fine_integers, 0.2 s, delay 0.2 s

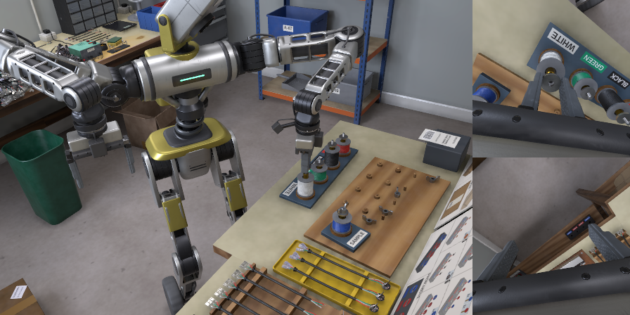R 352 -305 291, 0 0 -100, 0 100 0, 110. L 344 246 122, 0 0 -100, -77 64 0, 27. Base. Camera 1229 -304 868, -77 29 -56, 39 92 -7
35221,-30499,29113,1,31412,2,11000,34419,24631,12244,13282,-28467,59,2680,0,0,0

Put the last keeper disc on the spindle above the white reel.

35216,-30501,29109,2,31414,2,11000,34422,24647,11137,13289,-28479,64,16,6,-1,-1
